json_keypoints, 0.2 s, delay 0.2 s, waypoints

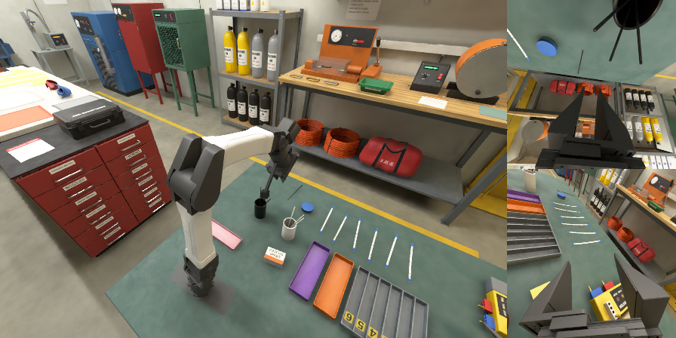R 311 -364 114, 66 69 -30, 71 -43 56, 75. L 456 237 134, 55 -3 -83, 11 99 4, 24. Camera -86 42 656, 67 38 -64, 49 -87 0
{"right": {"points": [232.5, -447.5, 149.6, 277.4, -343.8, 87.2, 344.9, -384.8, 140.1]}, "left": {"points": [389.8, 240.0, 234.3, 458.6, 258.4, 135.3, 453.7, 215.1, 133.4]}}

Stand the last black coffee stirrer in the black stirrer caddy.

{"right": {"points": [232.6, -447.5, 149.6, 277.5, -343.8, 87.3, 344.9, -384.7, 140.2]}, "left": {"points": [457.0, 211.8, 197.0, 506.3, 231.7, 87.3, 498.6, 188.9, 84.7]}}
